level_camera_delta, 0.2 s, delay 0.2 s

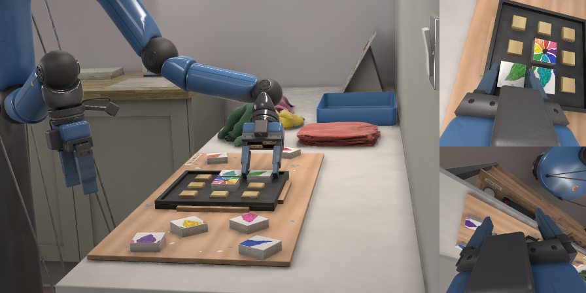R -289 353 1327, 10 99 -3, -50 7 86, 94. L 73 415 1587, -15 72 -68, -98 0 21, 61. Base. Camera 459, -1 22 98, 100 5 0

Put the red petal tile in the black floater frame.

R500500500 L500496500500500500507 B500500500
